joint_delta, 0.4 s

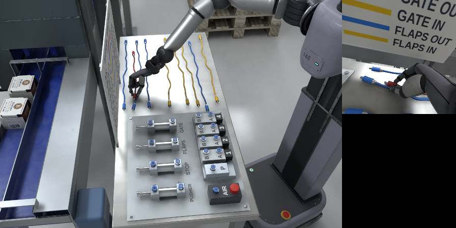R joints 92 53 40 68 7 7 -17, 624 -360 14, 38 43 -82, 75 -66 0, 2, tips 14 29 105, 14 49 105, 5 37 55, -8 34 49. Torso joints 845. Base. Camera 884 559 893, -29 -62 -73, -91 42 -1

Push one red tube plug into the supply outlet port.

R544521470556503520491498t501518494i502486494m500501497r500502498 B500500500
